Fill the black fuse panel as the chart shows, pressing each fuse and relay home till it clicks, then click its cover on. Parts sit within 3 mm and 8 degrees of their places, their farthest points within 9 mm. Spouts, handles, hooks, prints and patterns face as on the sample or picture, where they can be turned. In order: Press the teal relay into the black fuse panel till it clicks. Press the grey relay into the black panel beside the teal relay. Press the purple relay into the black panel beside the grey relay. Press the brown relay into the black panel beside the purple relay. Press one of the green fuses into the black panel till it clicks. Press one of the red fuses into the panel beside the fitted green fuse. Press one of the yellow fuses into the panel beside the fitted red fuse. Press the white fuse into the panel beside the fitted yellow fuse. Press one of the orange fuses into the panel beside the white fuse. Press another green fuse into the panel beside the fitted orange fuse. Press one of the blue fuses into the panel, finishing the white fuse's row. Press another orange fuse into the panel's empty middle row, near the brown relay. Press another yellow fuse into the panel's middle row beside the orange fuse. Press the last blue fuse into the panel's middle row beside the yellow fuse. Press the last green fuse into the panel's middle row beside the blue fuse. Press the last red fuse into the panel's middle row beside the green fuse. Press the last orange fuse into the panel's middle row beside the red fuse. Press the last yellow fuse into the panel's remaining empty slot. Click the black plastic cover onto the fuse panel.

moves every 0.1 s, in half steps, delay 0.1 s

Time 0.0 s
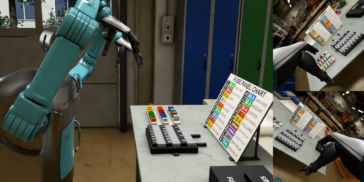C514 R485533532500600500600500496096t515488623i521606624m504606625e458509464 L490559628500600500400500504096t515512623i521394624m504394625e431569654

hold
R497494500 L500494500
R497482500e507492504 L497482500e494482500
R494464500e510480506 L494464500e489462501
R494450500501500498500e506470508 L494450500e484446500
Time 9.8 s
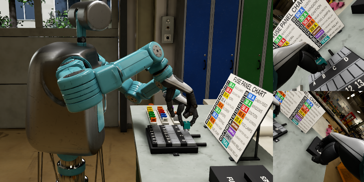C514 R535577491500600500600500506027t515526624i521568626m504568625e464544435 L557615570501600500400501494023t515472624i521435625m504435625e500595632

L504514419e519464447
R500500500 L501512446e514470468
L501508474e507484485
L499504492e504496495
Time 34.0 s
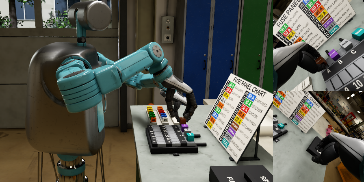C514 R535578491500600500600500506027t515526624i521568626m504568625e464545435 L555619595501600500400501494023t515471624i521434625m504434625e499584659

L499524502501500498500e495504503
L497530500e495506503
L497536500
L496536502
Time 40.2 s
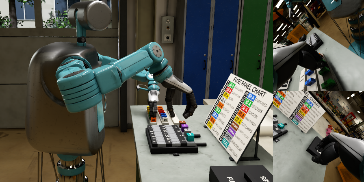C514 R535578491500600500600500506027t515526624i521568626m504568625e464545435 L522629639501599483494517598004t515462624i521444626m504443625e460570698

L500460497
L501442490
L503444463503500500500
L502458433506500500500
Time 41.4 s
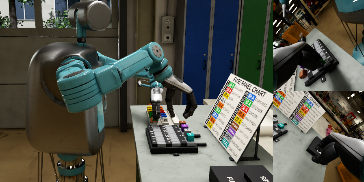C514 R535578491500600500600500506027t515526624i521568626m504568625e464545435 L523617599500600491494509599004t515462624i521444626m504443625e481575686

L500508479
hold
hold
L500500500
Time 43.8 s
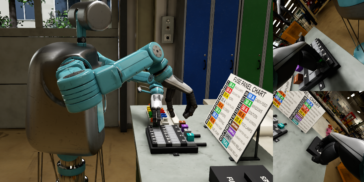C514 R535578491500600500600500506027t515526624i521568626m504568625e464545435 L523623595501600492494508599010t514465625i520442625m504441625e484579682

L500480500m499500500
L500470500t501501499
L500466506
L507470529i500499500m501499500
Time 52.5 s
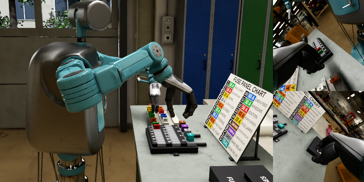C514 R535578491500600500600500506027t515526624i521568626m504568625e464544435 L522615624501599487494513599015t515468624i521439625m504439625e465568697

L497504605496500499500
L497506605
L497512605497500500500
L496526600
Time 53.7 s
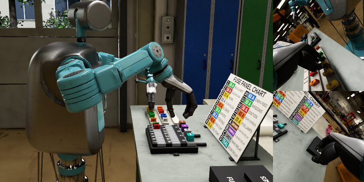C514 R535578491500600500600500506027t515526624i521568626m504568625e464544435 L520624664502598483494517598014t515468625i521439625m504439625e454564701

L500526497t500496500i500501501m500502501
L498528499t500494500i500504501m500504501
L500520500t500494500i500505500m500505500
L500512500t500494499i500507499m500506499
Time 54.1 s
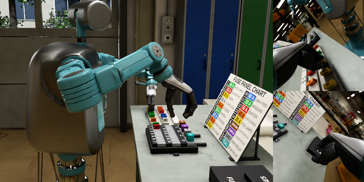C514 R535578491500600500600500506027t515526624i521568626m504568625e464544435 L520628664502599483494517598010t515465625i521440626m504441626e454565700

L500504500t500498499i500503499m500501499
L500502500t501492497i500505498m500503498
Lt501485495i500509497m500504498
Lt502481493i499511496m500506498
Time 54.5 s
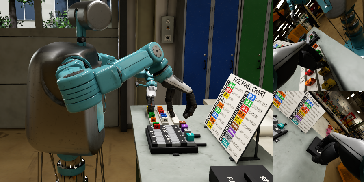C514 R535578491500600500600500506027t515526624i521568626m504568625e464544435 L520629664502599483494517598005t515463624i521443625m504443625e455566700

L500500500
L500494500
L500482500t502483494i500511496m501506497
L501456498
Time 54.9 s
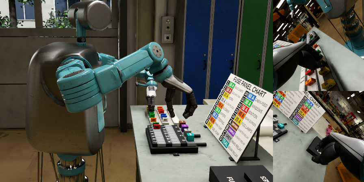C514 R535578491500600500600500506027t515526624i521568626m504568625e464544435 L520628664501599483494517598004t515462624i520443626m504443626e455566700

L500434494500502500500
L501428474e498472506
L501434446502500501500
L504460419
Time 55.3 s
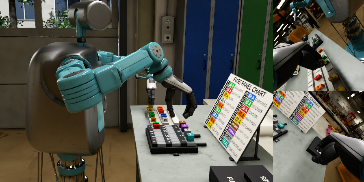C514 R535578491500600500600500506027t515526624i521568626m504568625e464545435 L521615660501599483495517598004t515462624i521443626m505443625e453562701

L505486402503500500500
L504498393503500500500
L504500393503500500500
L504500393
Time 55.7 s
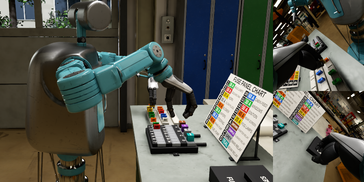C514 R535578491500600500600500506027t515526624i521568626m504568625e464545435 L521612640501599486494514599004t515462624i521443626m505443625e458563700

L504500393502500501500
L504500393503500500500e559522471
L504500393503500500500
L503500392
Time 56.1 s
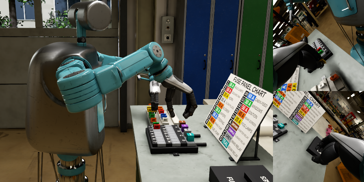C514 R535578491500600500600500506027t515526624i521568626m504568625e464545435 L523612618501599488495512599004t515462624i521443626m505443625e469569695

L503500392503498500500
L504500393
L503502395503500500500
L504510400
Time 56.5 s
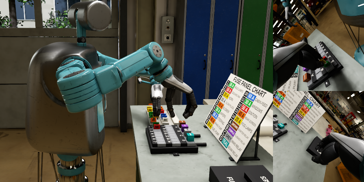C514 R535578491500600500600500506027t515526624i521568626m504568625e464545435 L523612595501600490494510599004t515462624i521443626m505443625e483574685

L503518410501500498500
L503530444e527514460
L500536479500500500500
L500526497
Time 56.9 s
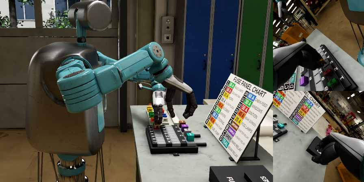C514 R535578491500600500600500506027t515526624i521568626m504568625e464545435 L524617580501600492494508599004t515462624i521443626m505443625e494578672

hold
hold
hold
hold
hold
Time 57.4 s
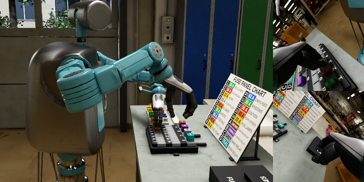C514 R535578491500600500600500506027t515526624i521568626m504568625e464544435 L524619580500600492494508599004t515462624i521443626m505443625e493579672

L502498501t503480492i499513495m500507497
Lt503475489i498516493m500509496
L502506501i498517493
L502514501t503474489
L500522500i500518492
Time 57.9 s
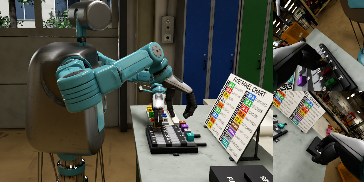C514 R535578491500600500600500506027t515526624i521568626m504568625e464544435 L524619580500600492494508599004t515461624i520443625m504443625e493579672

L500524500
L499528502
L500528503
L500524503
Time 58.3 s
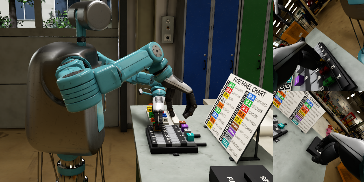C514 R535577491500600500600500506027t515526624i521568626m504568625e464544435 L524623580501600491494509599003t515462624i519444625m504443625e493581672

hold
hold
L500512500t502480492i501513495m500506497
L500506500t501493498i501504499m500502499
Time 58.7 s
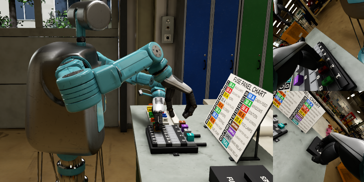C514 R535578491500600500600500506027t515526624i521568626m504568625e464544435 L524623580501600491494509599003t515462624i519444625m504444625e492581672

L500504497t500501500i500499500m500499500
L500502497t500501500i499499500m500499500
L500500497t500501500i499498500m500498500
L501496498t500501500i499498500m500497500
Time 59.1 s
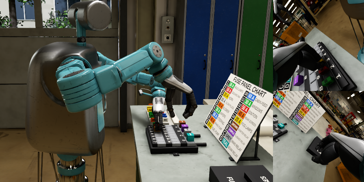C514 R535578491500600500600500506027t515526624i521568626m504568625e464544435 L524623580501600492494508599008t514465625i519443625m504442625e493581672

L501488498t500503500i500497500m500497500
L500480500t500502499
L498470499
L502466504t500501500
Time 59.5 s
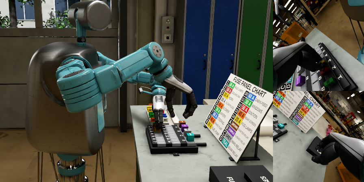C514 R535578491500600500600500506027t515526624i521568626m504568625e464544435 L524620580501600492494508599013t514467624i518440625m504439625e493580672

L508470528i501499500
L516480558t501500500i502499500
L521490583496500499500t501500500
L525500597493500499500m500499500
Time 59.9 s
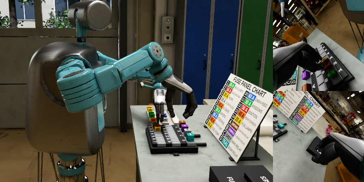C514 R535578491500600500600500506027t515526624i521568626m504568625e464544435 L526614588501600491494509599014t515468624i520439625m504439625e492577675

L528504603493500499500i501500500
L529504601494500500500
L528508600494500500500
L526514599494500500500e465488528
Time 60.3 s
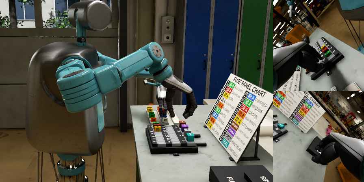C514 R535578491500600500600500506027t515526624i521568626m504568625e464544435 L533615611501599485494515599015t515468624i521439625m504438625e479574687

L524528595
L524536586497500500500
L516536564
L510530540
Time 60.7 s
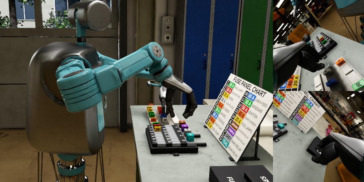C514 R535578491500600500600500506027t515526624i521568626m504568625e464544435 L537621627501598482494518598015t515468624i521439625m504438625e475574690

L506516518
L503506505
hold
hold
hold
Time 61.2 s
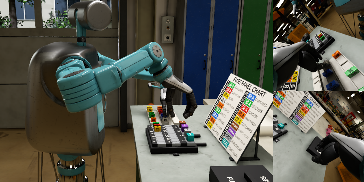C514 R535578491500600500600500506027t515526624i521568626m504568625e464544435 L538624631501598483494517598015t515468624i521439625m504438625e474575690

L500514500
L498526499t500497500i500503500m500502500
L498528499t500495500i500505500m500504500
L500520500t500495500i500505500m500504500
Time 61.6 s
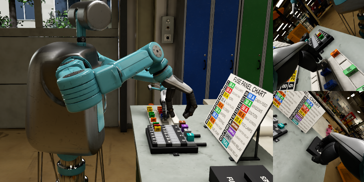C514 R535578491500600500600500506027t515526624i521568626m504568625e464544435 L538628631501598483494517598010t515466624i521441625m504440625e474577689

Lt500495500i500505500m500505500
Lt500501500i500501500m500505500
L500502500t500496498i500503498m500501499
Lt501488496i499507497m500501498
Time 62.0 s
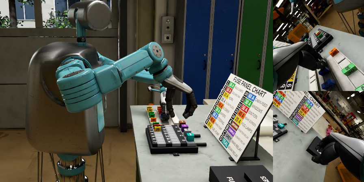C514 R535578491500600500600500506027t515526624i521568626m504568625e464544435 L538629631501598483494517598007t515465625i521443626m504443626e474577689

Lt502482494i499510496m500503498
L500498500t502483494i499511496
L500492500m500505498
L500482500
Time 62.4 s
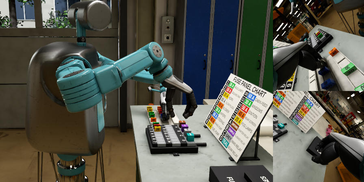C514 R535578491500600500600500506027t515526624i521568626m504568625e464544435 L538629631501599483494517598005t515462624i521443625m504443625e474577689

L500458500
L498436496
L495428475e506470508
L489434448503500500500
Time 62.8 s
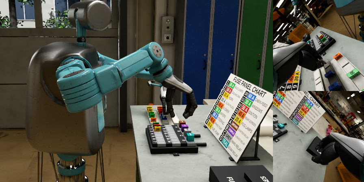C514 R535578491500600500600500506027t515526624i521568626m504568625e464544435 L537617629501599483494517598004t515462624i521443625m504443625e475573691

L481458423504500501500
L477484407504500501500
L476498398503500500500
L478500397503500500500
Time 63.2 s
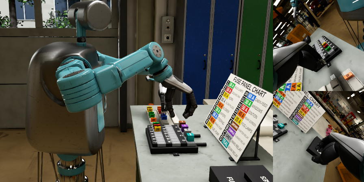C514 R535578491500600500600500506027t515526624i521568626m504568625e464544435 L534612614501599486494514599004t515462624i521443625m504443625e478572689

L478500397503500500500
L476500398503500500500e549508455
L475502397504500501500e550506451
L476502398e551508444
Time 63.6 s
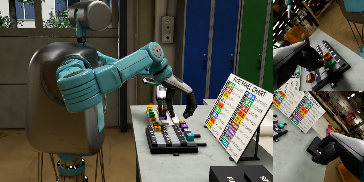C514 R535578491500600500600500506027t515526624i521568626m504568625e464545435 L529612592501599489494511599004t515462624i521443625m504443625e488574681

L477510404503500500500
L479520417503500500500
L489530448
L496536480
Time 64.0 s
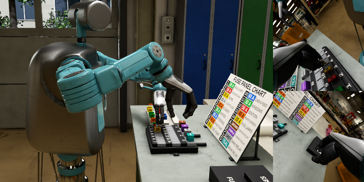C514 R535578491500600500600500506027t515526624i521568626m504568625e464545435 L525616573500600492494508599004t515462624i521443625m504443625e498578667

L498526499
hold
Lt501485495m501505498
hold
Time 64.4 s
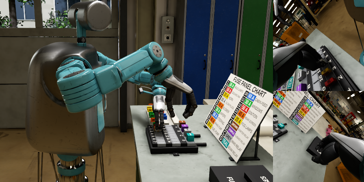C514 R535578491500600500600500506027t515526624i521568626m504568625e464545435 L524619573501600491494509599004t515462624i521443625m504443625e497579666

hold
hold
L500508500t501481492i499513495m500506497
L500514500t502477490i499516494m500507497
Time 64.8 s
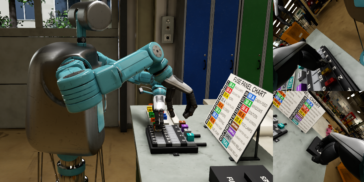C514 R535578491500600500600500506027t515526624i521568626m504568625e464545435 L524619573501600491494509599004t515462624i521444625m504443625e497579666

L500520500t503476489i499516493
L500524500i500517492m501508496
L500528500i500518492
L500530503
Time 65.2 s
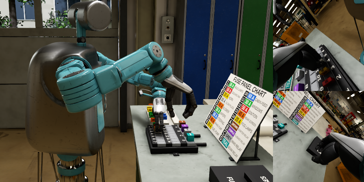C514 R535577491500600500600500506027t515526624i521568626m504568625e464545435 L524622572501600491494509599003t515462624i522444625m505443624e496581666

L499528504
hold
L499520502
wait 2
L500512500t501487496i500509497m500504499
L498506499t500500501i500501500m500501500
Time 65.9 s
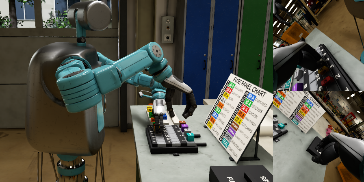C514 R535578491500600500600500506027t515526624i521568626m504568625e464545435 L525623573501600490494510599003t515462623i520444625m505443624e496582666

L498504499t500501500i500499500m500499500
L498502499t500501500i500498500m500498500
L500500497t500501499i500498500m500497500
L500496497i500498500
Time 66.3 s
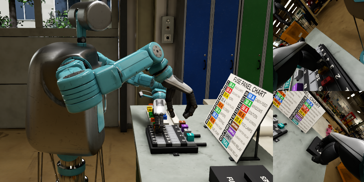C514 R535578491500600500600500506027t515526624i521568626m504568625e464545435 L524623573501600491494509599008t515465624i521443625m505442624e496582666

L500488497m500500499
L498480499m500501500
L500470500
L500464506t501499499
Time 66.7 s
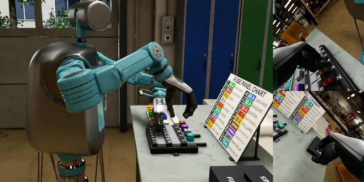C514 R535577491500600500600500506027t515526624i521568626m504568625e464545435 L524621572500600491494509599011t515466624i521441625m505441624e497581666

L501468533t501500500i500499500m500499500
L498480567t500501501i500498500
L498490595497500500500t500502501m500498501
L496498607494500500500e434480580
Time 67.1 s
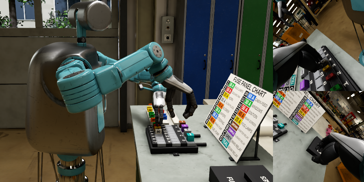C514 R535578491500600500600500506027t515526624i521568626m504568625e464545435 L524615579501600491494509599011t515466624i521440625m505441624e495577671

L496502610493500499500t500501500
L497504611494500500500m499499500
L496508612494500500500
L496512612494500500500
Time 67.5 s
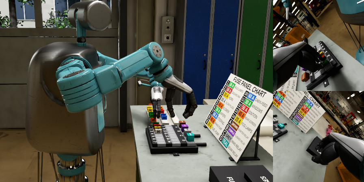C514 R535578491500600500600500506027t515526624i521568626m504568625e464545435 L523615601501599487494513599014t515467624i521439625m505439625e480574687

L497524608
L499534597497502500500
L499538572
L498532548
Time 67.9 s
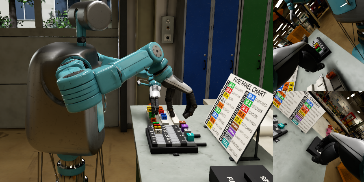C514 R535578491500600500600500506027t515526624i521568626m504568625e464545435 L523619624501599483494517598014t515468624i521439625m504439625e466571696

L499520523
hold
hold
L500500500
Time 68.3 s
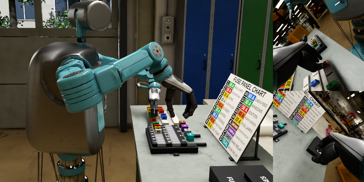C514 R535578491500600500600500506027t515526624i521568626m504568625e464545435 L522624630501598483495517598014t515468624i521439625m504439625e463571697

hold
L500506500
L500520500
L500528500t500495500i500505500m500505500
L500524500
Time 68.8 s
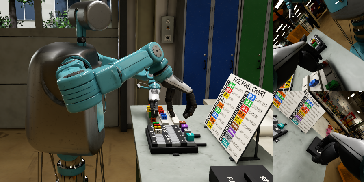C514 R535578491500600500600500506027t515526624i521568626m504568625e464545435 L522625630501599483495517598014t515468624i521439625m504439625e463571697

L500514500i500505500m500505500
Lt500501500i500504500
Lt500495498i500504498m500502499
Lt501487496i500507497m501503498
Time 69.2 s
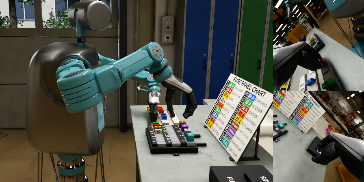C514 R535578491500600500600500506027t515526624i521568626m504568625e464545435 L522629630501599483495517598007t515465625i521443626m504443626e463572696

Lt502482494i499509496m501504498
hold
L500496500i499510496m500505498
L500488500
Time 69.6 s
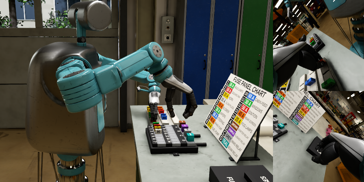C514 R535578491500600500600500506027t515526624i521568626m504568625e464545435 L522629630501599483495517598004t515463624i520444625m505443625e463573696

L501468498e500482506
L500442497
L500428482
L501430456502500501500
